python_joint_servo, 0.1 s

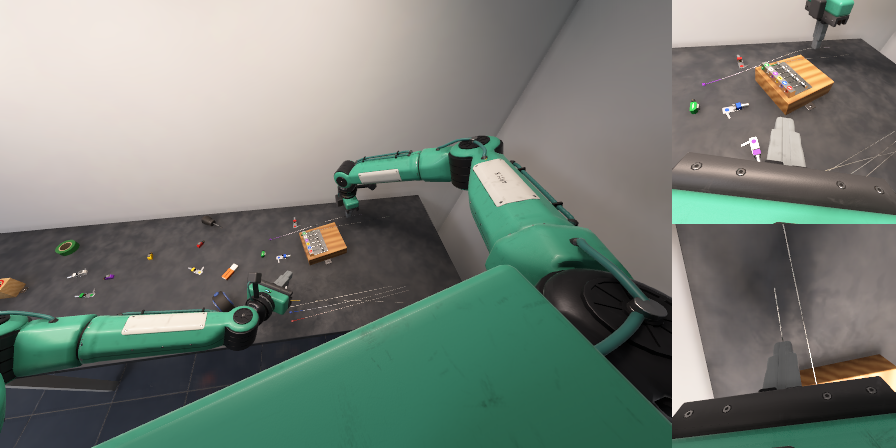R joints 77 37 -108 73 83 -65 -45, 662 -303 57, -1 -7 -100, -100 8 0, 0. L joints 64 33 -119 120 155 53 98, 460 -7 114, 65 -60 -47, -68 -73 0, 0. Torso joints 805. Base. Head -22 51. Camera 127 -29 749, 57 -23 -78, -38 -93 0
right.servo_j([1.335, 0.645, -1.883, 1.272, 1.453, -1.132, -0.790])
right.gripper.move(0.000)
left.servo_j([1.117, 0.573, -2.077, 2.092, 2.712, 0.930, 1.705])
left.gripper.move(0.000)
torso.move(0.805)
base.move(0.000, 0.000, 0.000)
head.move(-0.386, 0.898)

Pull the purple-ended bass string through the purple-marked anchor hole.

right.servo_j([1.353, 0.651, -1.876, 1.298, 1.454, -1.153, -0.776])
